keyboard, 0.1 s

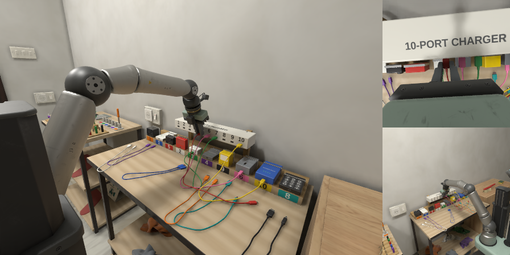R 45 278 774, 25 92 29, 77 0 -64, 16. Base. Camera 423, 1 31 95, 100 -2 0

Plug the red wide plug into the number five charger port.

> z11
